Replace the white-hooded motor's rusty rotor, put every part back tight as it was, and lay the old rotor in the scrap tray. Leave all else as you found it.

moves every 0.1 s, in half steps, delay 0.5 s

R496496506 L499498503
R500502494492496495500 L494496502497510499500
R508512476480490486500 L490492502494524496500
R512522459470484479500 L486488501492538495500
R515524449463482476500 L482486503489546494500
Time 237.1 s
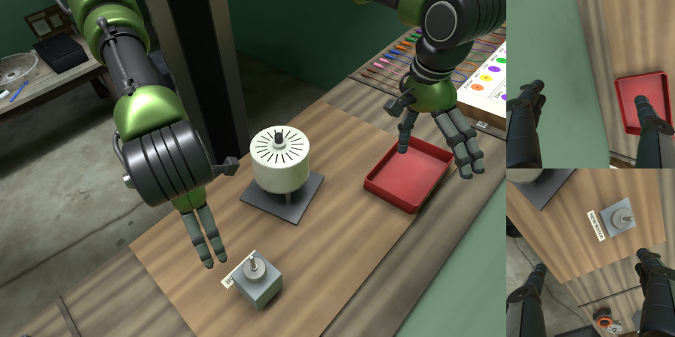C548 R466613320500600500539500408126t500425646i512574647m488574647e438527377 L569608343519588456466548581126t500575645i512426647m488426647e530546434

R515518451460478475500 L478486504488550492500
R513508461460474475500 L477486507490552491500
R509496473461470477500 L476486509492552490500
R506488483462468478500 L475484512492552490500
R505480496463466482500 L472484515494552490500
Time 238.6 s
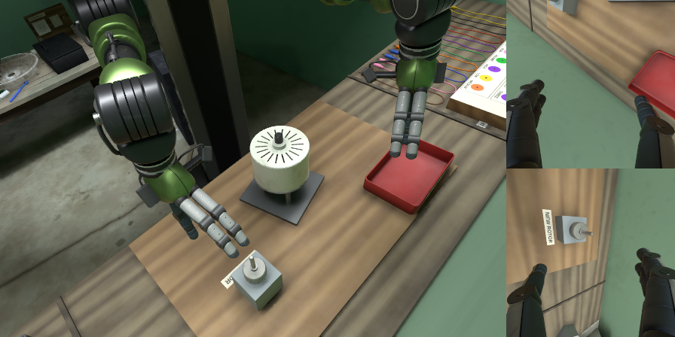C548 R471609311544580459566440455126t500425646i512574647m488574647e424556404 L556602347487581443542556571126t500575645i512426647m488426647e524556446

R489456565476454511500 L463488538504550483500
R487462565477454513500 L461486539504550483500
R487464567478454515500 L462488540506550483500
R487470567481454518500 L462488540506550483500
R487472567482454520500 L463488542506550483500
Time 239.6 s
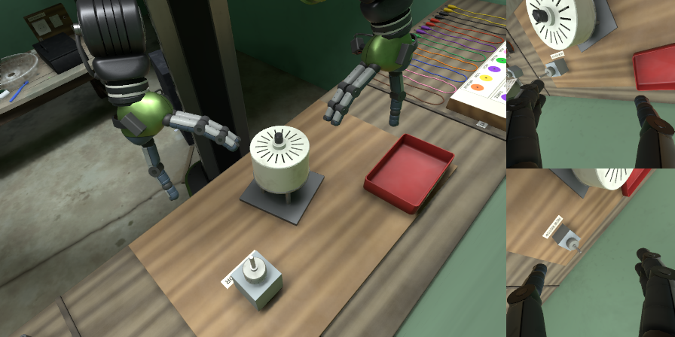C548 R468593334561573468580444523126t500425646i512574647m488574647e413568430 L541598361472588462588539526126t500575645i512426647m488426647e517563457

R482490554492456529500 L465484543509548479500
R482494552492456529500 L465482543509548479500
R482496548493458531500 L465482543508548477500
R481498546493458531500 L465480543508548477500
R481498544495458532500 L465480542508548477500
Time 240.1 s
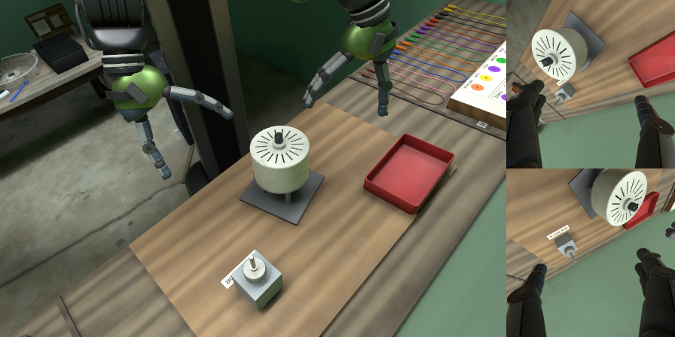C548 R465589346556580479576460552126t500425646i512574647m488574647e410570437 L534595369474593476596526497126t500575645i512426647m488426647e513566463

R481498540495458532500 L467480541508546477500
R480500536498458533500 L468478540508546477500
R481500533498458533500 L468476540508546477500
R480502531498458533500 L468476538508546476500
R482500531498458533500 L474480532507536480500
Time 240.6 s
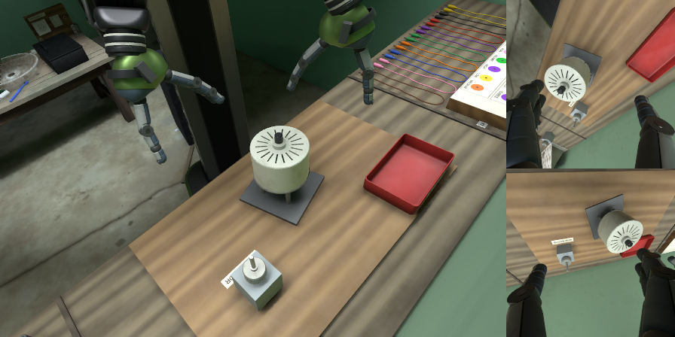C548 R461589356543589490563478574126t500425646i512574647m488574647e408570442 L528592378482598489593513466126t500575645i512426647m488426647e509567469

R483500528499460535500 L485488521506524487500
R482498526499460535500 L494492511
R483498524499460535500 L498498505
R486498518498468529500
hold
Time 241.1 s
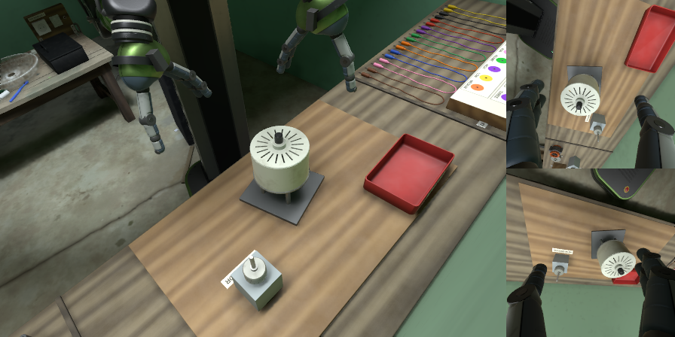C548 R457589363524597498543492590126t500425646i512574647m488574647e407570444 L522588385496600498579502439126t500575645i512426647m488426647e506569475

R494498507499490509500
hold
hold
hold
hold
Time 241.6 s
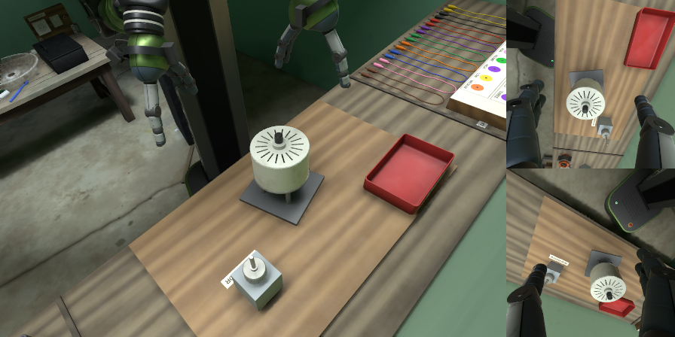C548 R453589367502600500519500598126t500425646i512574647m488574647e407570445 L520587387500600500575500433126t500575645i512426647m488426647e506569476

hold
hold
R500498504 L500498504
hold
hold
L499498503
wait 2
B500499501
B501493506
B504482515
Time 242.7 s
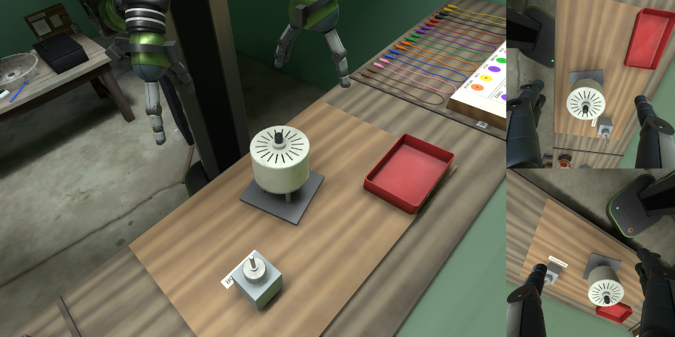C548 R453589368500600500516500599126t500425646i512574647m488574647e406570446 L520587387500600500575500434126t500575645i512426647m488426647e506569476

B507470525
B510459534
B512450541
B514444546
B514441549
B515440550
B514442549
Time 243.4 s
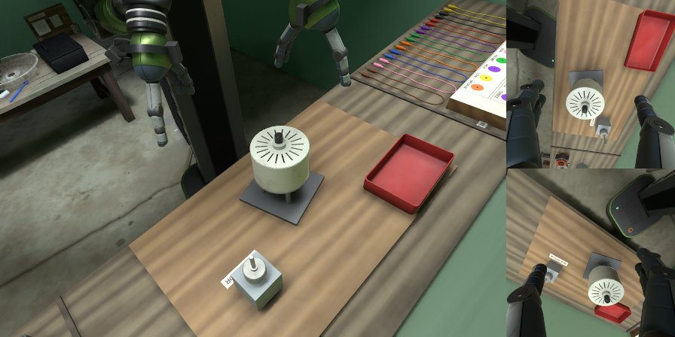C548 R453589365499600499512501599126t500425646i512574647m488574647e402570440 L520587387500600500577500437126t500575645i512426647m488426647e500569475

B513447546
B512453540
B510461532
B506472523
B503484514
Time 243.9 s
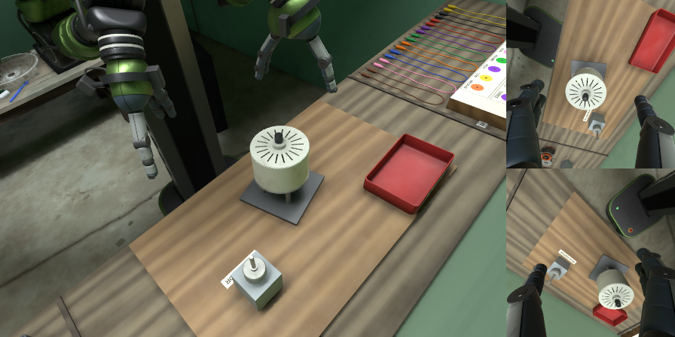C548 R449589347500600500495500600126t500425646i512574647m488574647e388570413 L511587381500600500587500451126t500575645i512426647m488426647e478569464

hold
hold
hold
hold
hold
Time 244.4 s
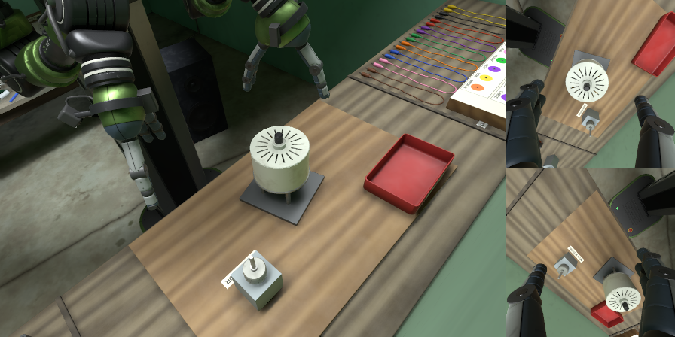C548 R449589333500600500481500598126t500425646i512574647m488574647e380570391 L506587375500600501593500463126t500575645i512426647m488426647e462569454

hold
hold
hold
hold
hold
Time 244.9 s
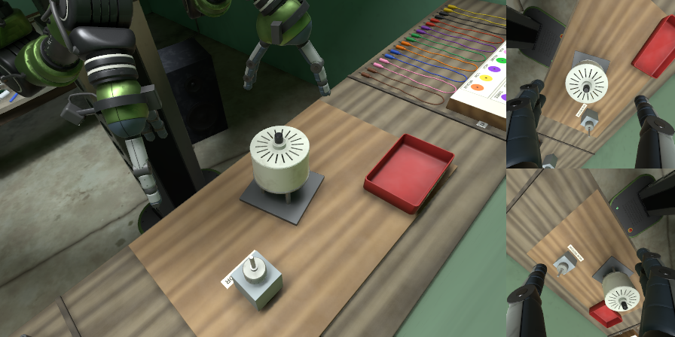C548 R451589334500600499480501598126t500425646i512574647m488574647e379570390 L507587376500600500593500464126t500575645i512426647m488426647e461569454

hold
hold
hold
R498502501 L498502501
R499514503e502514499 L499514503e500514500
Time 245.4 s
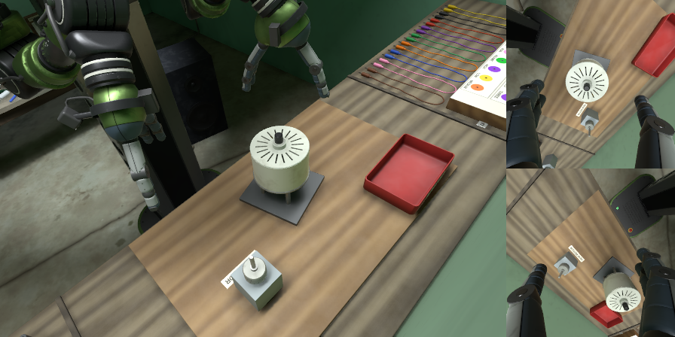C548 R450589333500600500480500598126t500425646i512574647m488574647e379570390 L506587375500600500593500464126t500575645i512426647m488426647e461569453

R499530503e500532500 L499532503e500532500
R499548503e500548500 L499548503e500548500
R498556501e500556500 L499556503e500556500
R498554501e502558499 L498554501e501558497
R498542501e504548499 L498542501e501548497
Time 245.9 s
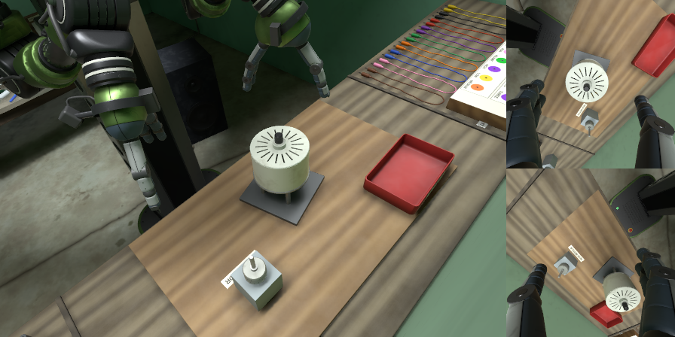C548 R450589333500600500480500598126t500425646i512574647m488574647e379570390 L506587375500600500593500464126t500575645i512426647m488426647e461569454

hold
hold
hold
hold
R482532503 L490512487503502507500t500497500i500503500m500503500
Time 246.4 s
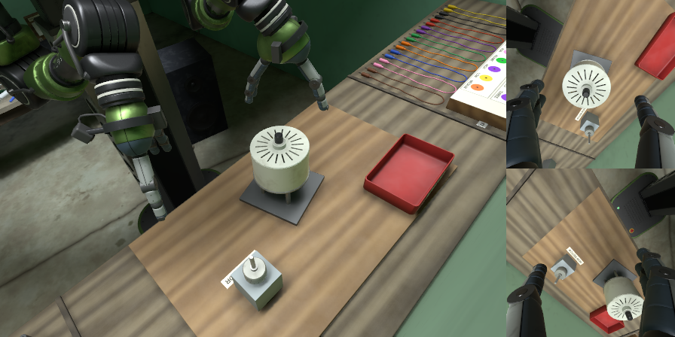C548 R450598333500600500480500598126t500425646i512574647m488574647e379579390 L506596376500600500593500464126t500575645i512426647m488426647e461577454

R467562502500502500500 L483522472506502515500t500489500i500511500m500511500
R454582503 L478528461508504521500t500488500i500512500m500512500
R454580503 L478526461507502519500t500489500i500511500m500511500
R467558504 L485520472505502513500t500489500i500511500m500511500
Lt500489500i500511500m500511500
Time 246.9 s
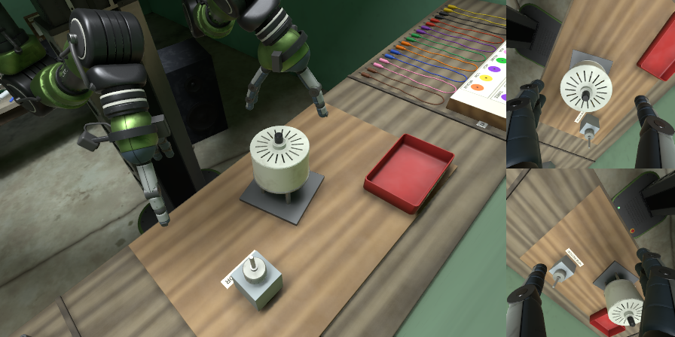C548 R450601333500600500480500598126t500425646i512574647m488574647e379582390 L506599375500600500593500464126t500575645i512426647m488426647e461581454

R493512503 Lt500489500i500511500m500511500
L498500501499500503500t500489500i500511500m500511500
Lt500489500i500511500m500511500
Lt500489500i500511500m500511500
Lt500489500i500511500m500511500
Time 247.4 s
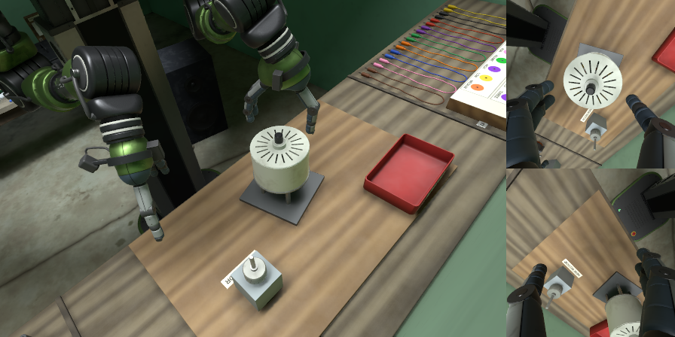C548 R443614333500600500481500598126t500425646i512574647m488574647e370582395 L503603369490599505592512463102t500560646i512441647m488441647e464580447

Lt500488500i500512500m500512500
Lt500488500i500512500m500512500
Lt500488500i500512500m500512500
Lt500488500i500512500m500512500
Lt500495499i500504499m500504499
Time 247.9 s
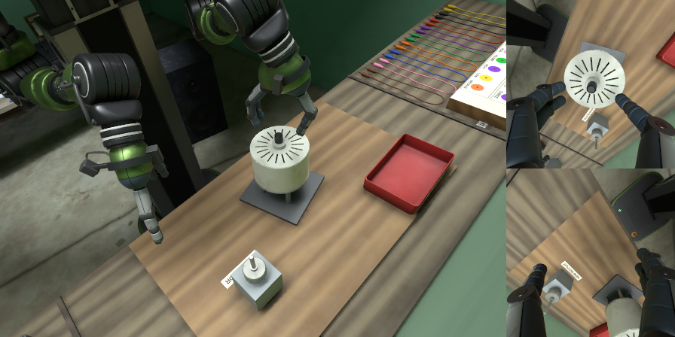C548 R443615333500600500481500598126t500425646i512574647m488574647e369582396 L503604368488599505592513463069t500544646i512457647m488457647e464579446

Lt500498500i500502500m500502500
Lt500497499i500502499m500502499
Lt500493498i500505499m500505499
L499502503t500498500i500503500m500503500
L499516503t500497500i500502500m500502500
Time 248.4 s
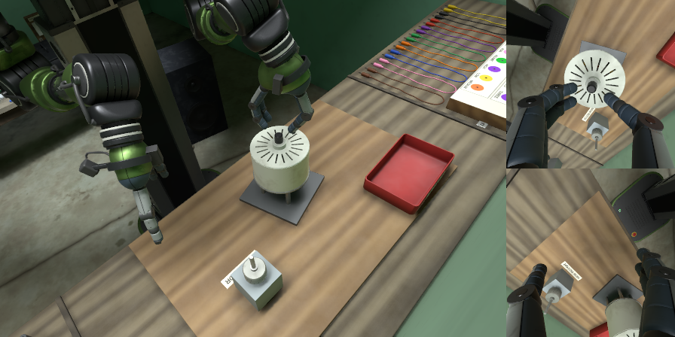C548 R442615333500600500481500598126t500425646i512574647m488574647e369582396 L502604368488599505592513463035t500526646i512474647m488474647e464579447

L499530503t500502501i500499501m500499501
L501540502i500500501m500500501
L501540502
L501536502i500501500m500501500
L499528503
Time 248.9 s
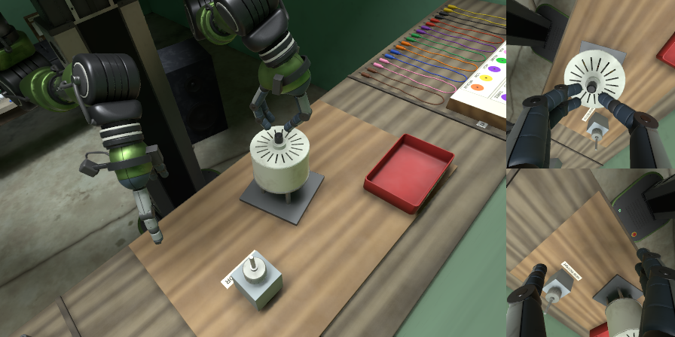C548 R442615333500600500481500598126t500425646i512574647m488574647e369582396 L503604368488599505592513463024t500520645i512479646m488479646e464579447

hold
hold
hold
hold
Lt500495500i500506500m500506500
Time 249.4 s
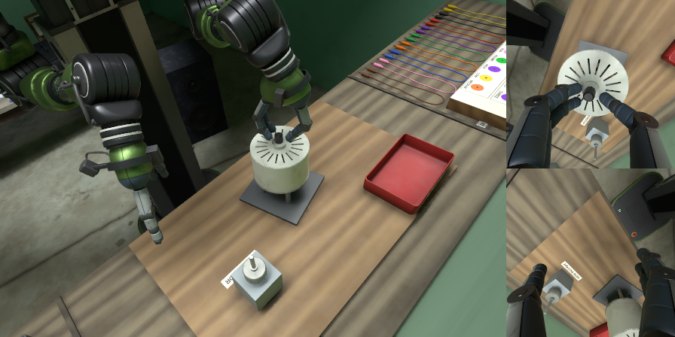C548 R442615333500600500481500598126t500425646i512574647m488574647e369582396 L503611368488599505592513463025t500521645i512479647m488479647e463580449

hold
Lt500495500
Lt500495500i500506500m500506500
Lt500495500i500506500m500506500
Lt500495500i500506500m500506500
Lt500499500i500502499m500502499
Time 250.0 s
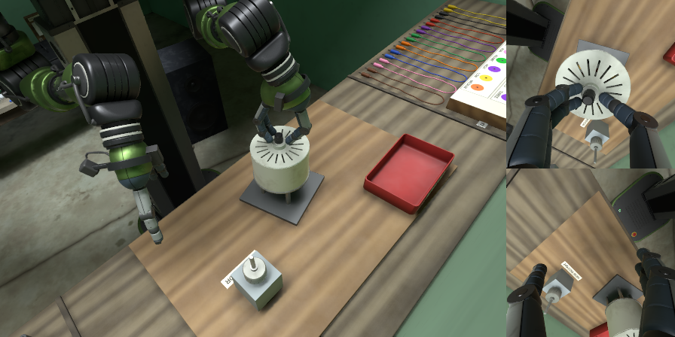C548 R442615333500600500481500598126t500425646i512574647m488574647e369582396 L503613369488599505592513463020t500519645i512482647m488482647e463580449

Lt500493497i500505497m500507497
Lt500487493i500510495m500512494
Lt500483491i500513494m500515493
hold
L498494501t500485493
L498490501
hold
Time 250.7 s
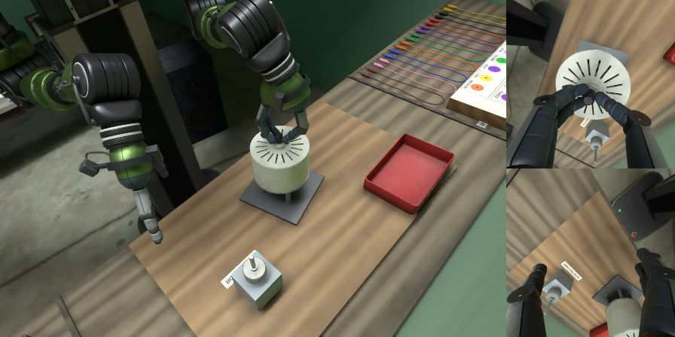C548 R442615333500600500481500598126t500425646i512574647m488574647e369582396 L503613369488599505592513463009t500514646i512488647m488487647e463580449

hold
hold
Lt500482491i500515493m500517492
L498490501t500473484i500523489m500525487
L498488501t500470481i500525487m500527485
L498486501m500527485
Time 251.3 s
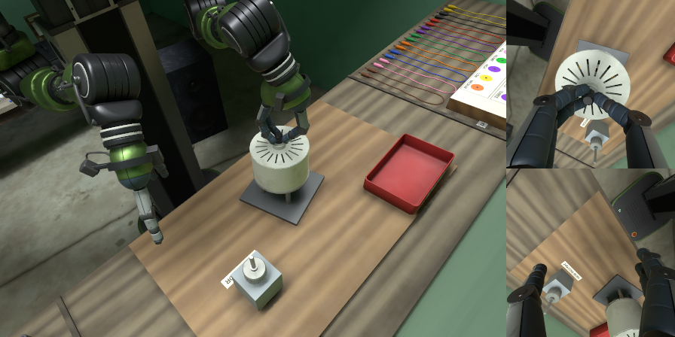C548 R443615333500600500481500598126t500425646i512574647m488574647e369582396 L503613369488599505592513463006t500512644i512490646m488488647e463580449

L498484501
L498482501
hold
hold
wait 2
Lt500472483i500525486m500527485
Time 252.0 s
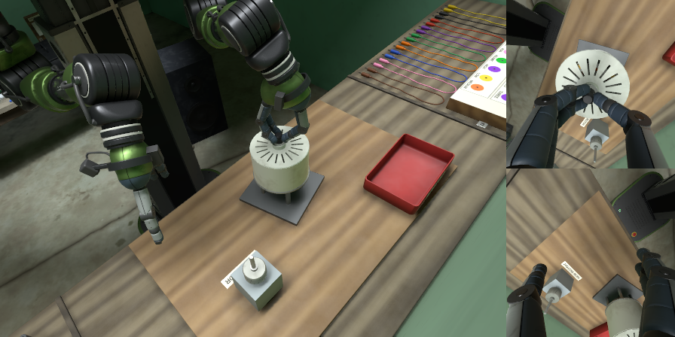C548 R443615333500600500481500598126t500425646i512574647m488574647e369582396 L503612368488599505592513463003t500511643i512491646m488489646e463580449

L500494504t500477488i500521489m500523489
L500484504t500482492i500517492m500518492
L499480503t500486494i500514494m500516493
Lt500487495i500512495m500514494
Lt500488495i500510495m500513494
